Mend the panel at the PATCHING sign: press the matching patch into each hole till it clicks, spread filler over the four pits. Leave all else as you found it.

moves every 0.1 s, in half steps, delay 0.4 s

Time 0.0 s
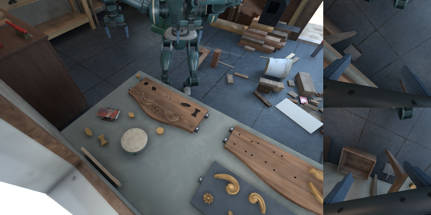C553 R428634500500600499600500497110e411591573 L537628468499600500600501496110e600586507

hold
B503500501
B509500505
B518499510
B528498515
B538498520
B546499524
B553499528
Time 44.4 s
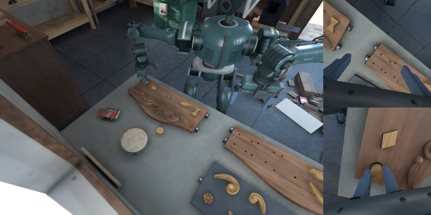C553 R473667425500600500485500401026e455623497 L584628349500600500597500476110e652587379

hold
R499502498502500499510
R499500498502500499507
R500488500
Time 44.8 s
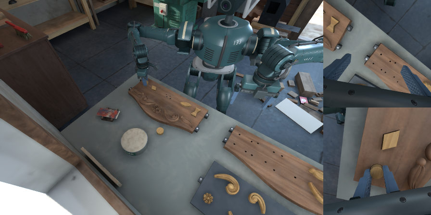C553 R473669426500600500485500401026e456623498 L584628349500600500597500476110e652587379

R500478500
R500480500
hold
hold
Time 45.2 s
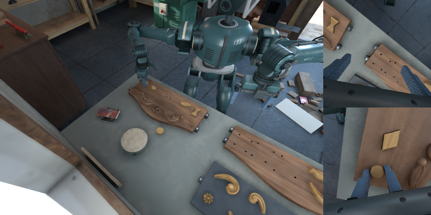C553 R473668425500600500485500401033e455623498 L584628349500600500597500476110e652587379

hold
hold
hold
R500500500500500500467
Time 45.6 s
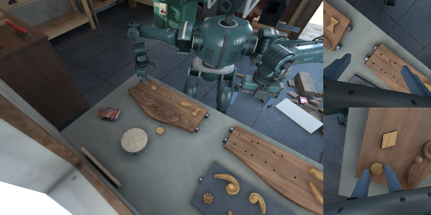C553 R473665426500600500485500401033e455623497 L584628349500600500597500476110e652587379

R500502500
R500506500
R500510500
R500514500
R500518500
R500524503
R500530503
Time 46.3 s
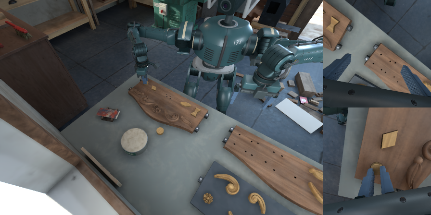C553 R473666425500600500485500401005e455623497 L584628349500600500597500476110e652587379

R500532503
R500530503
R500518503
R501506502
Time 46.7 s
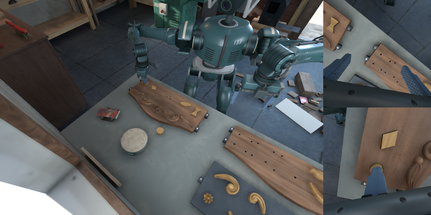C553 R473667425500600499484499401000e456622498 L584628350499600500597501476110e652587379

R501504502
hold
hold
hold
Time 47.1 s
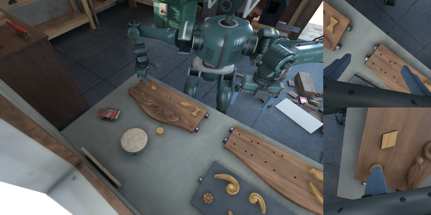C553 R473667425500600500485500401000e455623498 L584628349500600500597501476110e652587379

R491480489500500500540
R479460476500500500540
R456462450500502500540
R437478428500504500540
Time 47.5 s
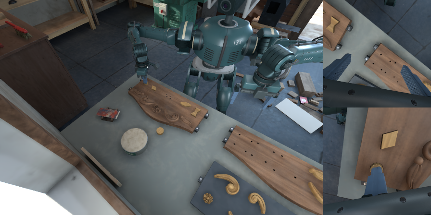C553 R473666425500600500485500401000e455623498 L584628349500600500597501476110e652587379

R427492415501504502540
R427498415501504502539
R425502414
R423502413498504501500e498502416
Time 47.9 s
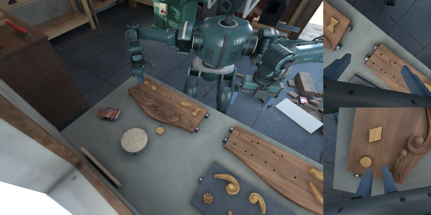C553 R465660416500600500483500401031e453624488 L584628349500600500597500476110e652587379

R425502414498504501500e504496414
R425500414498504501500e512494407 Le500498500
R425502414500504503500e518496402
R427504415e528490395 Le498500501
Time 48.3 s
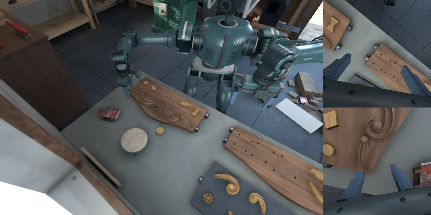C553 R449660398501600500481501402067e452625470 L584628349500600500597500476110e652587379

R441510430500502503500
R455514449
R473510473
R489504491
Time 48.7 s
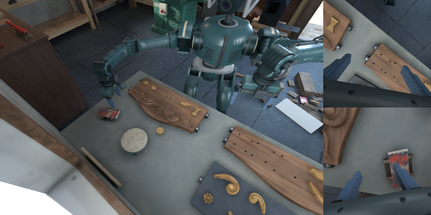C553 R434660380501600501478501402070e455624449 L584628349500600500597500476110e652587379

hold
R498500501498502501500
hold
hold
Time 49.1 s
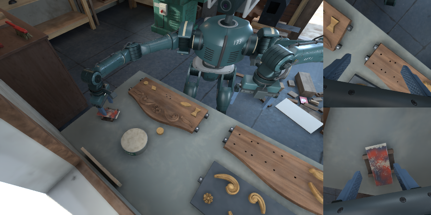C553 R428662373500600501478501403070e460623439 L584628349500600500597500476110e652587379

R500512494
R501526492
R502534493
R500536497
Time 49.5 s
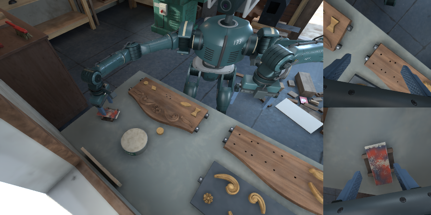C553 R428662373500600500477500403070e459623439 L584628349500600500597500476110e652587379

R500534500
R500530500
R500518500
hold
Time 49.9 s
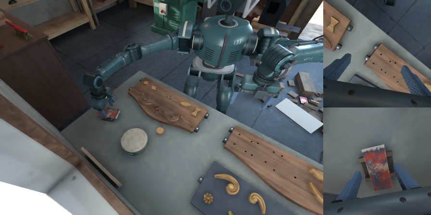C553 R428669372500600500477500403070e460626439 L584628349500600500597500476110e652587379

hold
hold
R500500500500500500460
R500500500500500500460
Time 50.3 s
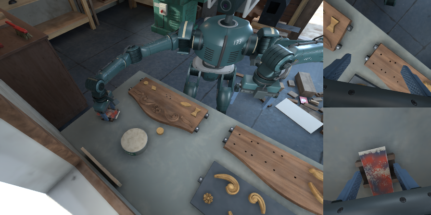C553 R428672372500600500477500403070e459627439 L584628349500600500597500476110e652587379

R500500500500500500460
R500500500500500500460
R500500500500500500490
R500500500500500500490
R500500500500500500490
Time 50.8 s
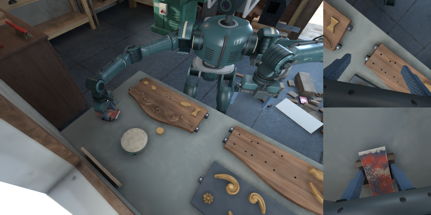C553 R428672372500600500477500403051e459627439 L584628349500600500597500476110e652587379

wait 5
R500476500501496502500
R500450500502492506500
R503434492502484511500
R508432485502476517500
R520444469502470520500
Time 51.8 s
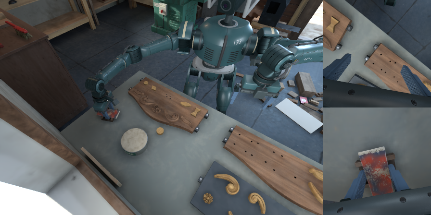C553 R428669372499600500479500402049e459627439 L583628349500600500597500476110e652587379

R531458454502470520500
R538474443500470521500e519482470
R541486440500470521500e520486472
R542492439497470521500
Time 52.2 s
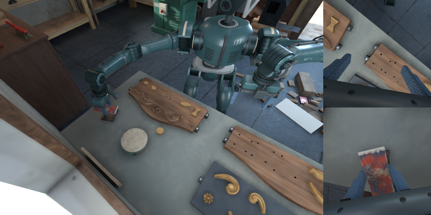C553 R430657369488599500493500400049e461622437 L584628349500600500597500476110e652587379

R544496438496470520500
R544500438496470520500
R545500436494470521500
R544498435493470519500
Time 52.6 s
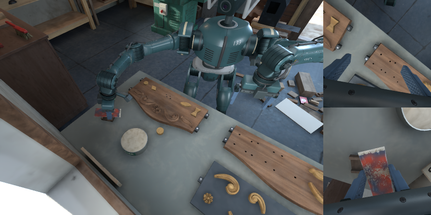C553 R439653356473596496515500401049e465619430 L584628349500600500597500476110e651587380

R542498436492470518500
R544498435490470519500
R545498436490470519500
R540496443490474516500
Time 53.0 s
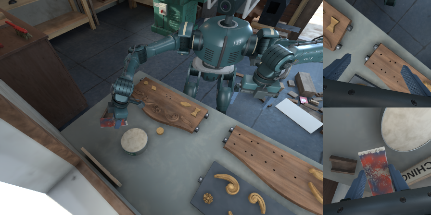C553 R449653341461590484539500408049e469619424 L584628349500600500597500476110e651587380

R534496454491478511500
R520498474494486505500
R508500491
hold
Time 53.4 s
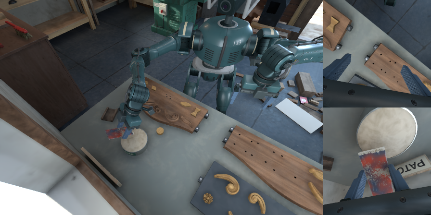C553 R458652329454583469557500418049e474620419 L584628349500600500597500476110e651587380

hold
R500518500497500505500e494502502
R498534501494500508500
R498534501495500507500
R500520500
